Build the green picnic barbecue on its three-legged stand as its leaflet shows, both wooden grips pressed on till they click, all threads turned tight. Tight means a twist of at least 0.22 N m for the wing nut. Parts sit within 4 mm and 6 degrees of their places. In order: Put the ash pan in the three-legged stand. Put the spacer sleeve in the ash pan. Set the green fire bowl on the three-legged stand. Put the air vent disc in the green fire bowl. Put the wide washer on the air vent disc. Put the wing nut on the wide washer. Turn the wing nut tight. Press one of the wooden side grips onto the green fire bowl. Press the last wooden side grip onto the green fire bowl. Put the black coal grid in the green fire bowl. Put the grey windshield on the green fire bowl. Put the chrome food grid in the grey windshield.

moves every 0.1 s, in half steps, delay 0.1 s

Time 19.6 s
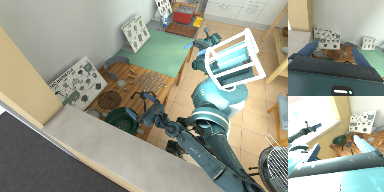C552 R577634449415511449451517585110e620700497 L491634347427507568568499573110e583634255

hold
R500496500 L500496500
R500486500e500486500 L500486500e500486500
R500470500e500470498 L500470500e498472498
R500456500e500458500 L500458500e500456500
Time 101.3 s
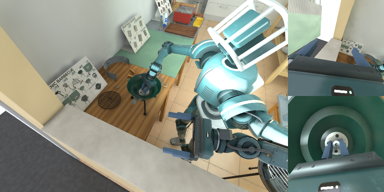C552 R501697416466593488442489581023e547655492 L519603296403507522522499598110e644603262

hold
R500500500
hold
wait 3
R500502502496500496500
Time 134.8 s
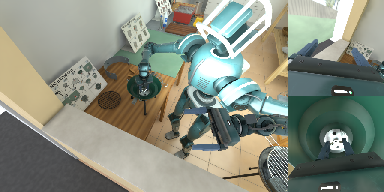C552 R502697418501600501596499527041e512657490 L537603298400507496496499600110e667603298

R500500496498504502508
hold
hold
R500500502500492502500
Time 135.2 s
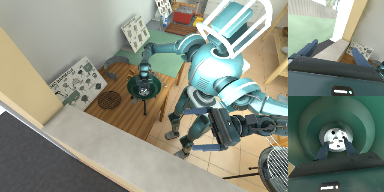C552 R502697417501600500598499522049e512657490 L537603297400507496496499600110e667603298

R500500500500456502500
R500498500500416500500
R500498500502396500500
R498500502502394500500
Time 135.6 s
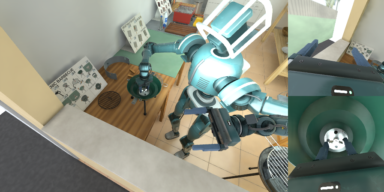C552 R502697417500600500581500559049e512656491 L537603297400507496496499600110e667603298

R500500500500394500500
R500500500500392500500
R500500500502392500500
R500500500502392500500
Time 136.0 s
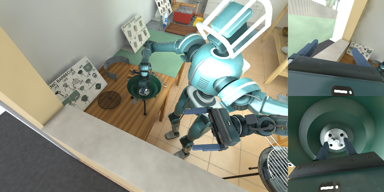C552 R502697417500600500516500599049e511654491 L537603297400507496496499600110e667603298

R500500500500392500500
R500500500500392500500
R500500500502394500500e496486502
R500500500502394500500
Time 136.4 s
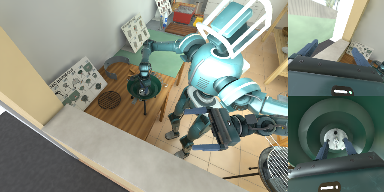C552 R502697417500600499441500581049e511652492 L537603298400507496496499600110e667603298

R500500500502392498500
R500500500500392498500
R500500500500392500500
R500500500500400500500
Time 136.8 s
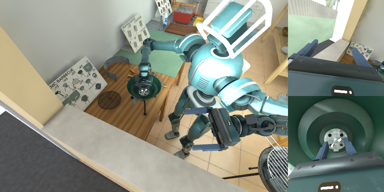C552 R502697417501600500401501516049e510649492 L537603297400507496496499600110e667603298

R500500500500436500500
hold
hold
hold
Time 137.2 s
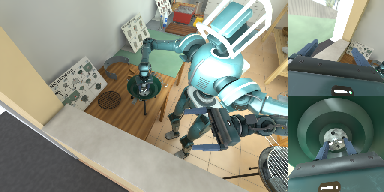C552 R502697417500600500403500478049e510648492 L537603297400507496496499600110e667603298

R500500500500500500482
hold
hold
hold
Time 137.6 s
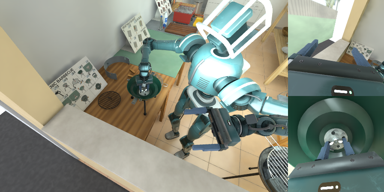C552 R502697417500600500403500478041e510648492 L537603297400507496496499600110e667603298

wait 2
R498500500500546500500
R498500500500590500500
R498500500500608500500e500502500
R500500500500608500500
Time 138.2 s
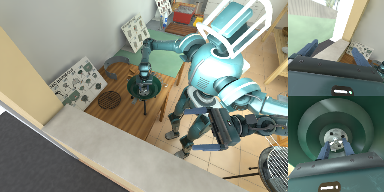C552 R502697417501600500400501509041e510649492 L537603297400507496496499600110e667603298

R500500500498610500500
R500500500498610502500
R500500500498610500500
R500500500500610500500
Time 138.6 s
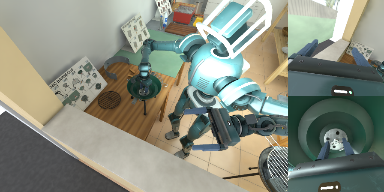C552 R502697417500600500437500578041e510651492 L537603297400507496496499600110e667603298

R500500498500610500500
R500500498498610500500
R500498498498610500500
R500498498498610500500
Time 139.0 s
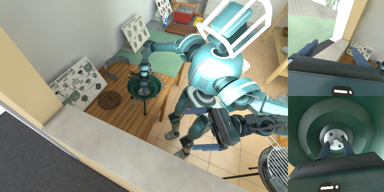C552 R502697418500600500512500599041e511653491 L537603298400507496496499600110e667603298

R500498498498610502500e502506500
R500498498498610502500
R500498496498612502500
R500498496498604502500
